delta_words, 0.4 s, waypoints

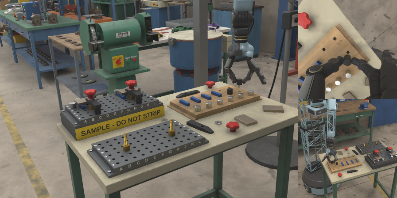R 393 489 1503, 0 100 1, 97 0 -26, 20, tips 0 -22 175, 30 105 172, 0 21 178, -30 106 171. Camera 570, -2 35 94, 100 6 0

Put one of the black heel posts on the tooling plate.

R left 50 up 37 near 77 ccw 5 close 15t500508497i500503498m500485495r500492504
